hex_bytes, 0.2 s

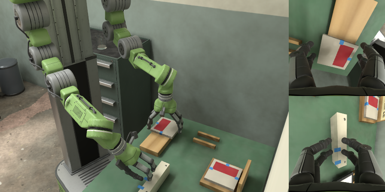R -10 769 702, 57 82 2, 74 -50 -46, 24, tips 19 -20 146, 18 20 146, -18 20 146, -18 -20 147. L 75 776 978, 1 100 0, -97 1 25, 122, tips 18 69 147, 18 -68 147, -18 -68 147, -18 68 147. Base. Camera 1633, -1 53 85, 100 2 0

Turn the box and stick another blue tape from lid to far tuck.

7EE846846800800800CF28008008008008008008008008008008008008268478067EB7F8AE60A4800800800800800800800800800800800800800800800
